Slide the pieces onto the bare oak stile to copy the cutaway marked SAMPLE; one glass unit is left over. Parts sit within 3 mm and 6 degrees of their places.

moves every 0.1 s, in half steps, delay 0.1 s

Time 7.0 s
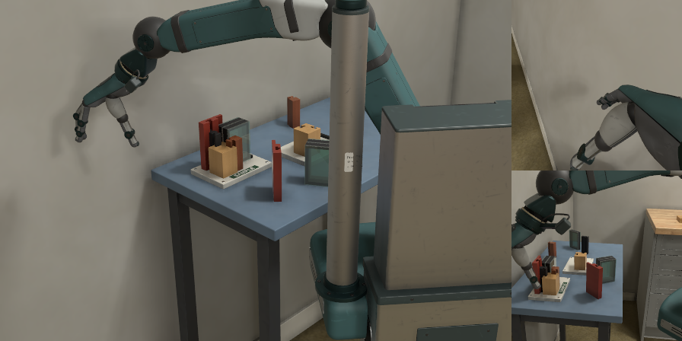C526 R427641583500600500404500529096t515488623i521606624m504606625e540577554

hold
R511496498
R529490492
R554484485
R576480478
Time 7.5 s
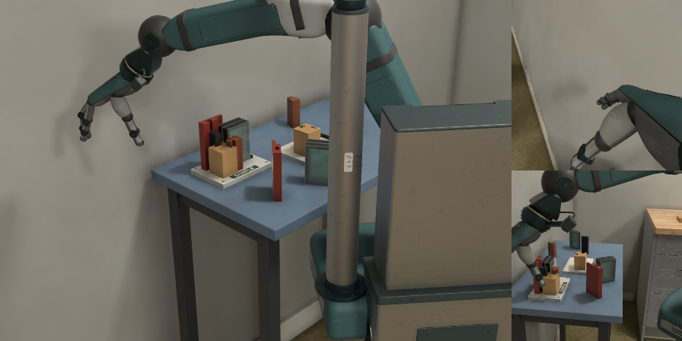C526 R433639581500600500404500529096t515488623i521606624m504606625e546574552

R580486477
R571498480
R550512486
R526520492
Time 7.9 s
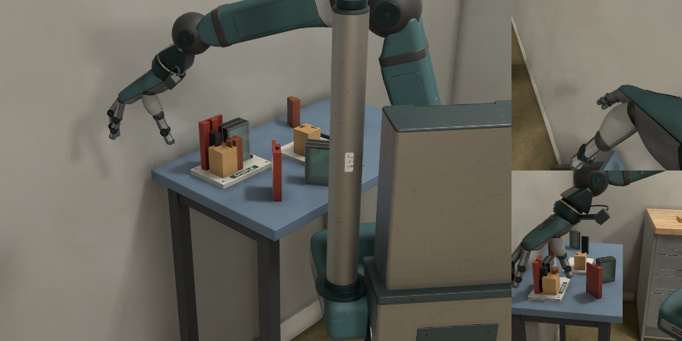C526 R448639577499600500404499529096t515488623i521606624m504606625e560570548

R510518496
hold
hold
hold
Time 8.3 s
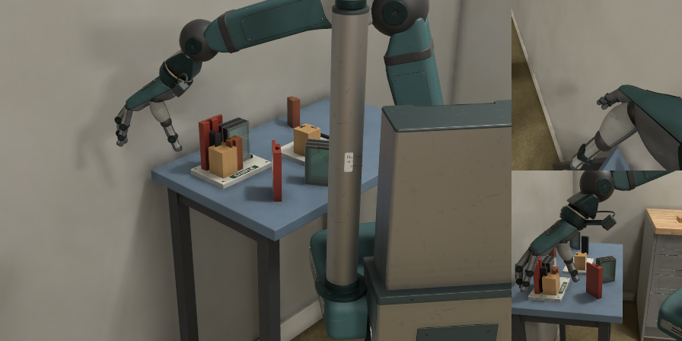C526 R449641577500600500404500529096t515488623i521606624m504606625e561569548

hold
B500500497
B500500489
B500500478
R500500503 B500500467
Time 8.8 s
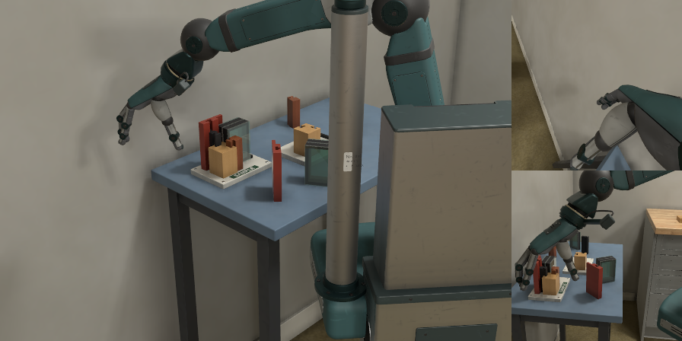C526 R450641580500600500405500531096t515488623i521606624m504606625e561569548

B500500457
R501500501 B500500447
B500500439
R501500501 B500500432
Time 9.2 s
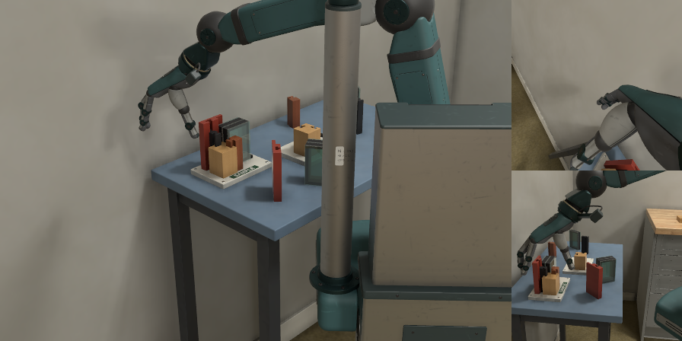C526 R458641597500600500410500543096t515488623i521606624m504606625e563570550

R501500501500500500500 B500500427
B500500423
B500500420
B500500419
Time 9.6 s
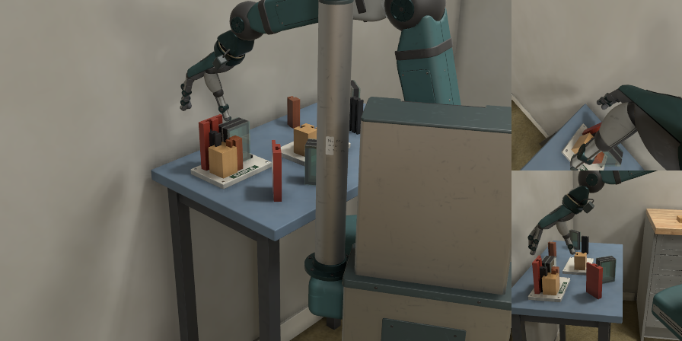C526 R476641622500600500421500562096t515488623i521606624m504606625e569570553

B500500419
B500500421
B500500424
B500500430
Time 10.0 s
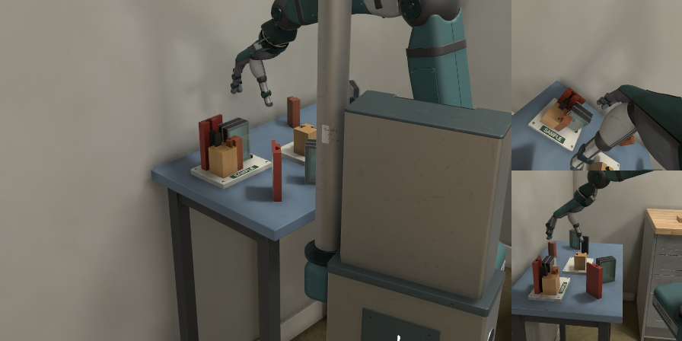C526 R501641643500600500438500579096t515488623i521606624m504606625e575570555

B500500436
B500500444
B500500452
B500500462
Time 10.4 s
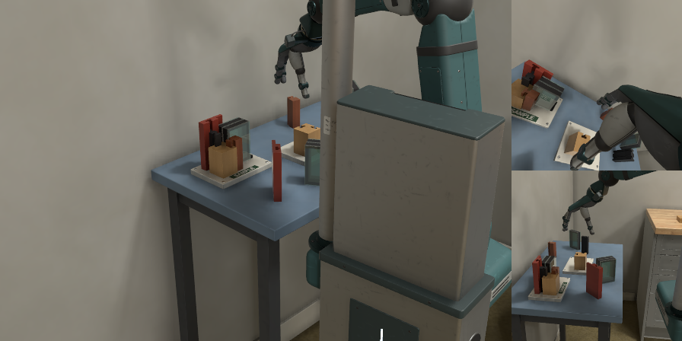C526 R524641655500600500454500589096t515488623i521606624m504606625e580570555

R500500500 B500500473
R499500499 B500500484
B501500496
R499500499 B506500509
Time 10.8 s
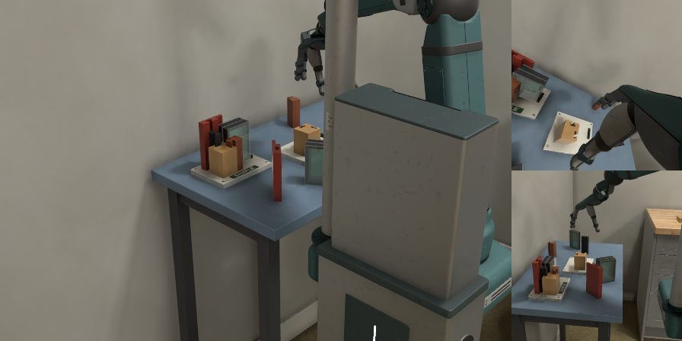C526 R533641659500600500460500592096t515488623i521606624m504606625e582570555

B515500525
B526501540
R501500501 B534502553
R499500501 B541502562
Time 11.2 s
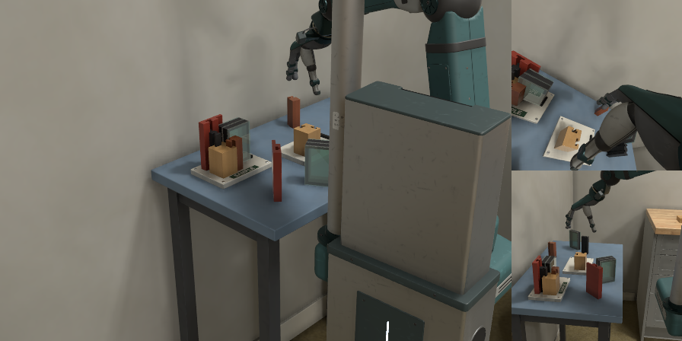C526 R527641660500600500452500588096t515488623i521606624m504606625e585570559

B545503568
R500500500 B548503573
B549503574
B548503572
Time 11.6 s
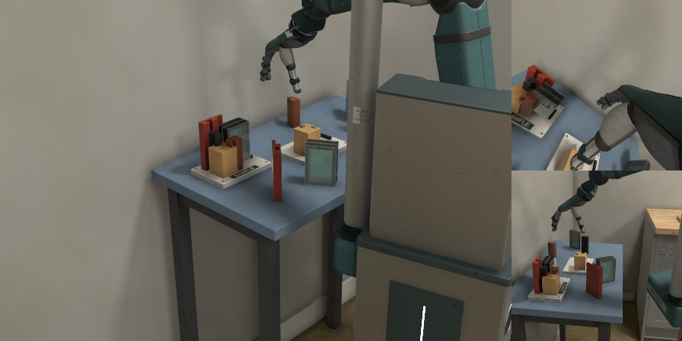C526 R513641661500600500435500576096t515488623i521606624m504606625e590570574

B545503568
B539502559
B532502548
R500500500 B523501535
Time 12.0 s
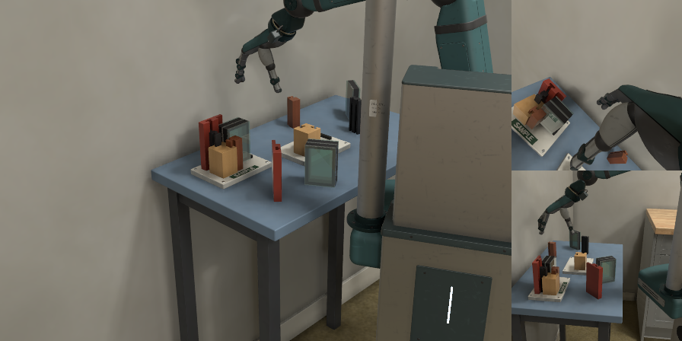C526 R501641661500600500422500563096t515488623i521606624m504606625e593570590

B514501520
hold
R501498499
hold
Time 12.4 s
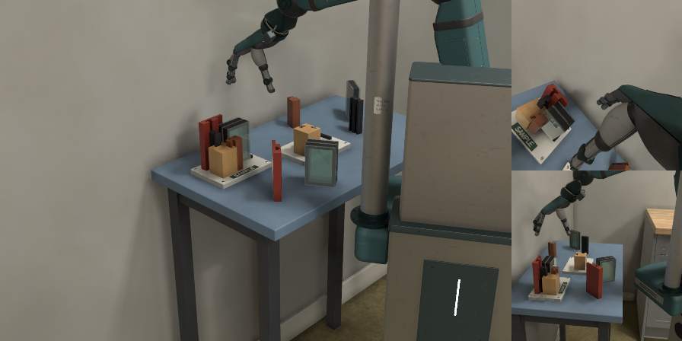C526 R497641660500600500419500558096t515488623i521606624m504606625e593570596

hold
hold
Ri499500500m500496500
Ri497500500m500476497
Ri496500500m501449480
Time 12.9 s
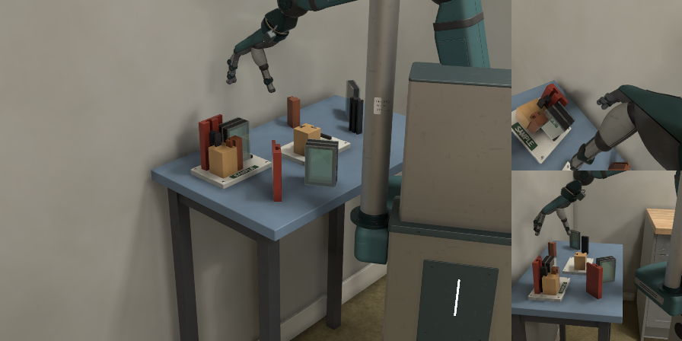C526 R497641660500600500419500559096t515488623i521606624m504604625e593570596

Ri495500500m502444456
Rm502464456
Rm501486472
Rm501497491
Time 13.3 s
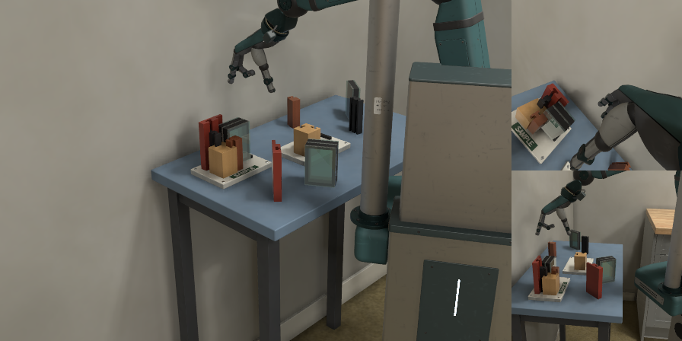C526 R497641660500600500419500559073t515488623i516605624m506545582e593570596

Rm500499494
hold
R501500501t500504501i500492501
R508500514494510500500t500512502i500483502
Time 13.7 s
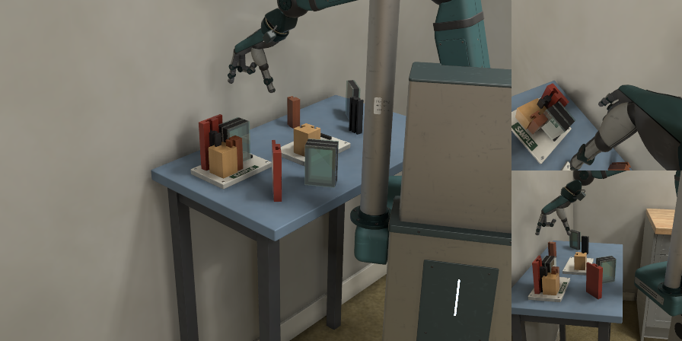C526 R497641660500600500419500559072t515488623i515605624m506544575e593570596

R517500533487524501500t500511501i500484501
R528502553479540501500t500513500i500487500
R537506569472552502500t500510500i500488500
R543508578470558503500t500511500i500494500
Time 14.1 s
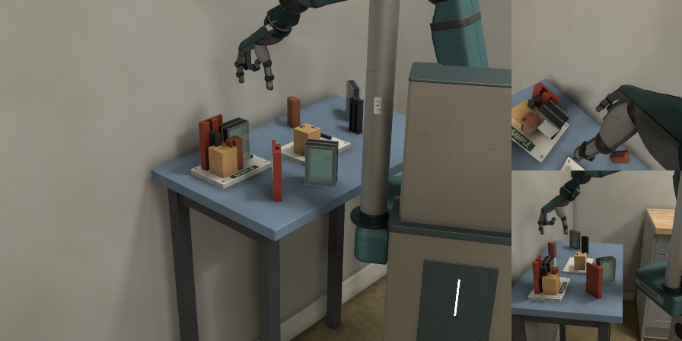C526 R501641668498599488433508574048t515502624i515586625m506544574e590571600

R546508578470560503500t500511500i500495500
R547510577472562502500t500503500i500497500
R546512575473562503500t501511499i501486498m500499498
R546516572473562503500t500503500i500499500m500499500
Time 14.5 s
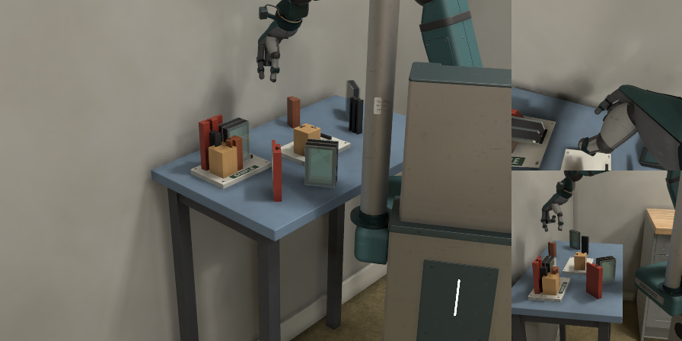C526 R509643683487594469471526592035t515512625i515579625m506544574e587574609

R546516569473564503500t500499500i500501500
R544518568474564502500t499499500i499506501m500500501
R543520564474566502500
R540524561477566502500
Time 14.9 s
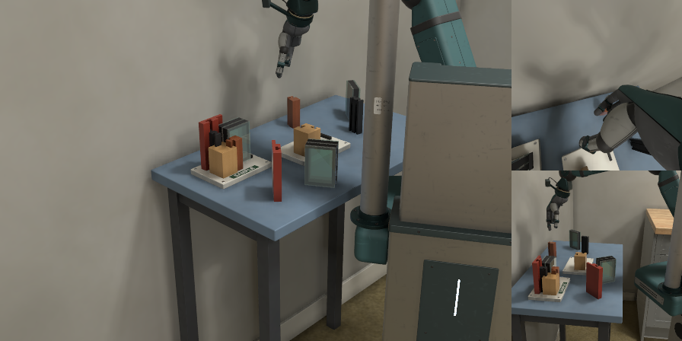C526 R517646697468587462515544589032t515514624i515578625m506543574e584579620

R538526555479566501500
R534532551477568499500
R531536545479568498500
R524536535482558498500
